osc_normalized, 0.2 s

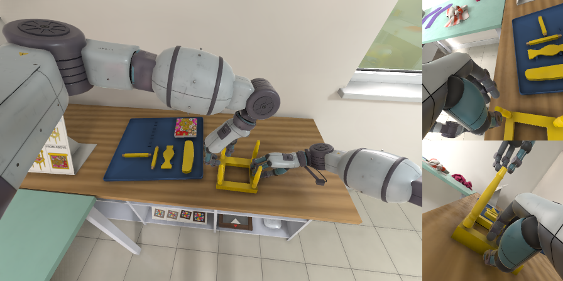R 631 -151 35, 0 57 -82, -2 82 57, 18, tips 21 38 153, 30 77 154, 6 77 154. L 574 12 206, 17 -11 -98, 49 -85 18, 26, tips 22 -35 153, 34 -81 155, 9 -81 155. Base. Head 6 46. Camera 184 9 684, 69 7 -72, 10 -99 0

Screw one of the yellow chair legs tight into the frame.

[0.000, 0.000, 0.000, 0.000, 0.000, 0.000, 0.94, 0.000, 0.000, 0.000, 0.000, 0.000, 0.000, 0.000, 0.000, 0.000, 0.058, 0.044, 0.043, 0.022, -0.238, 0.432, 0.57, 0.000, 0.000, 0.000, 0.000, 0.000, 0.000, 0.000, 0.000, 0.000, 0.000, 0.000, 0.000, 0.000, 0.000]
